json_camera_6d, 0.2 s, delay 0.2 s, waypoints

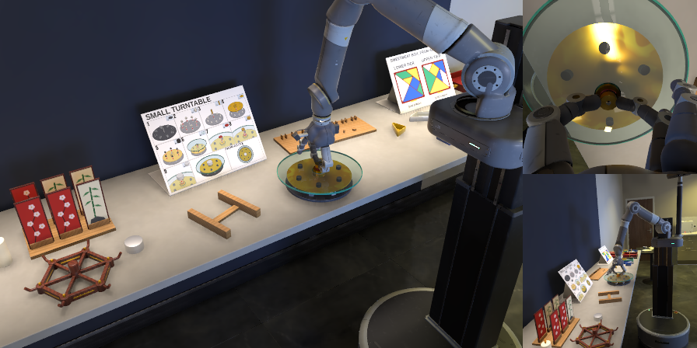R 202 -32 1732, 2 82 58, -30 -55 78, 23, tips 0 -26 158, 30 107 170, 0 20 159, -30 106 172. Base. Camera 972, -4 -85 -53
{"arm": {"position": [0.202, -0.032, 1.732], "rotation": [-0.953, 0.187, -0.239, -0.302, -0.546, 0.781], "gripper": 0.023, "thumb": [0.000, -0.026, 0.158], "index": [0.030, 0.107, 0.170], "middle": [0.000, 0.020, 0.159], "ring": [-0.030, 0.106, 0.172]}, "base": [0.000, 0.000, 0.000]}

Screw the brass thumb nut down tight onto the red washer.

{"arm": {"position": [0.204, -0.031, 1.731], "rotation": [-0.825, -0.274, 0.494, 0.561, -0.504, 0.657], "gripper": 0.009, "thumb": [0.000, -0.008, 0.148], "index": [0.030, 0.098, 0.176], "middle": [0.000, -0.009, 0.141], "ring": [-0.030, 0.108, 0.170]}, "base": [0.000, 0.000, 0.000]}
